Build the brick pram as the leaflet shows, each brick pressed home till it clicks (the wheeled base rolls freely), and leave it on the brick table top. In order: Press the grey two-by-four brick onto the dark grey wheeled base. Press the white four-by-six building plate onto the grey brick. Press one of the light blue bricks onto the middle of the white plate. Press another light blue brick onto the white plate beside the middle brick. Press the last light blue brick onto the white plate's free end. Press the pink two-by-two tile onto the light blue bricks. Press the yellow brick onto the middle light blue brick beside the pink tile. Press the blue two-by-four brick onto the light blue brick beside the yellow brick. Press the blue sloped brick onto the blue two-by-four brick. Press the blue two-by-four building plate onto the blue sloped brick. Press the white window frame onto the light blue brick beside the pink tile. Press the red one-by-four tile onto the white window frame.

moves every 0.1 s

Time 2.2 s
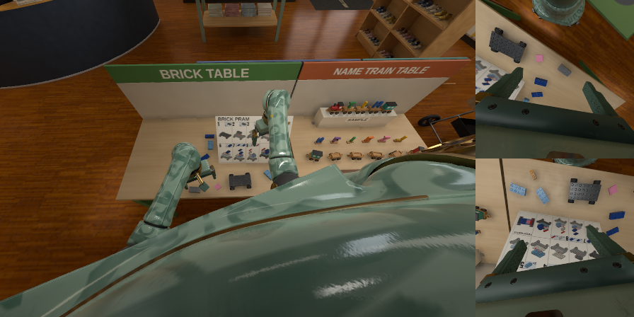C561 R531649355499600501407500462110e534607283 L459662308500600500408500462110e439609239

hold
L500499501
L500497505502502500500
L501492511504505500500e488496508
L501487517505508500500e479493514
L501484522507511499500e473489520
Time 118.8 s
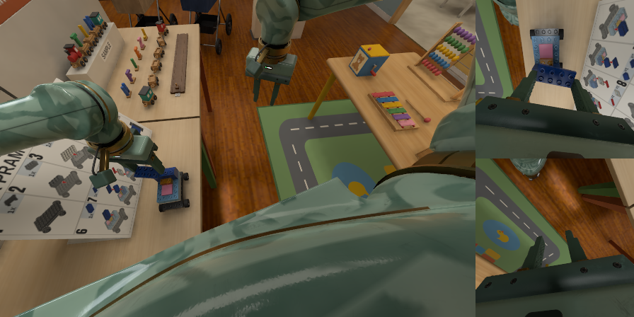C561 R519585344500600500406500534039e585511323 L440601295500600500400500504063e379541256

L510508504500483500500
L509511504500485500500
L507513503501491500500
L504513502
L502508500
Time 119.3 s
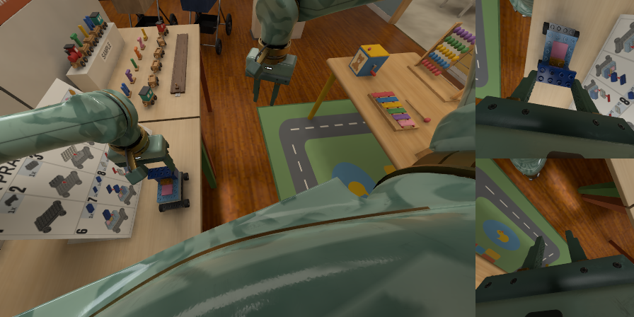C561 R519585344500600500406500534039e585511323 L444607297500600500402500483063e383544259

hold
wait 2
L500500500
hold
L500502499
L500503498499500499500
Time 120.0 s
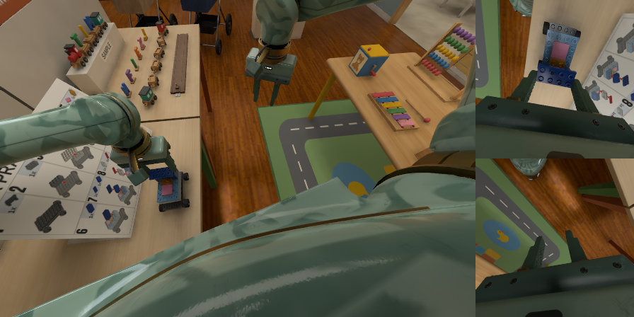C561 R519585344500600500406500534039e585511323 L444608297500600500401500483063e383545259

L500504498
L500504499
L500504499
L500504500
L499503500
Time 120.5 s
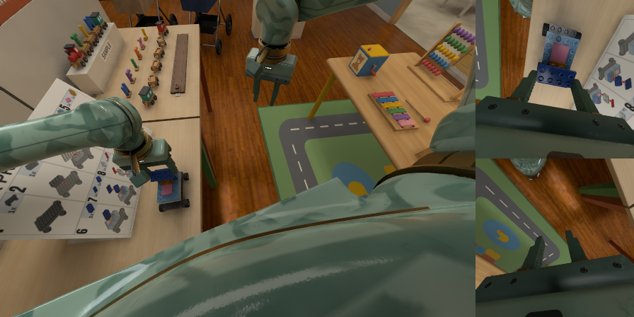C561 R519585344500600500406500534039e585511323 L444610297501600499401501483063e383546259

L498502499
L498503499
L499504500
hold
L500504499
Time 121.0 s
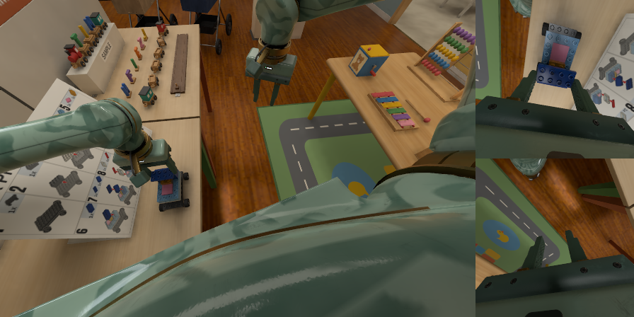C561 R519585345500600500406500534039e585511324 L443611297501600500401501483063e382547259

hold
hold
L500506499
L500508500
L500509500
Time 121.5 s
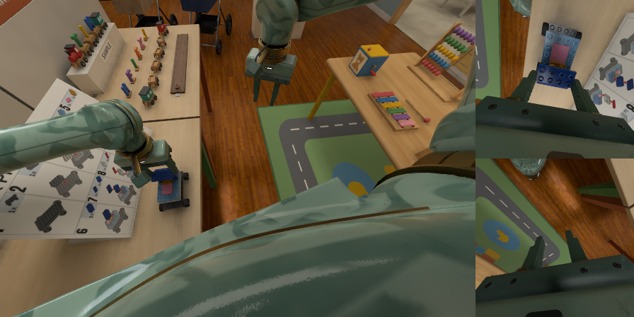C561 R519585345500600500406500534039e585511324 L444611297501600500401501483063e382547259

L500510499
L500511499
hold
hold
hold
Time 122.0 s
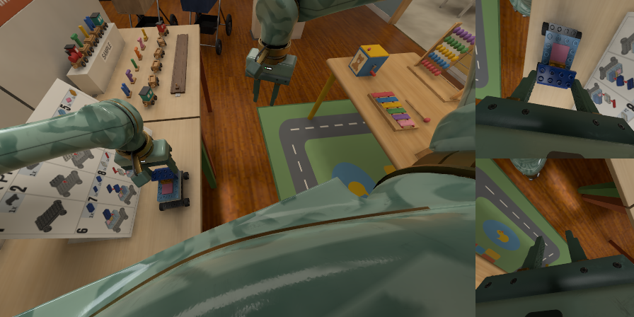C561 R519585345500600500406500534039e585511324 L443611298501600500401501483063e382547259

hold
L500506499
L500501499499500499515
hold
L500500500
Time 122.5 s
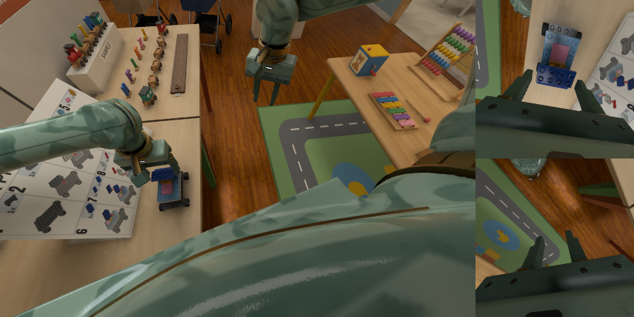C561 R519585344500600500406500534039e585511323 L444611297502600499401502483078e383547258

hold
L500498499
L500493499
L500486500
L496477500500498501500
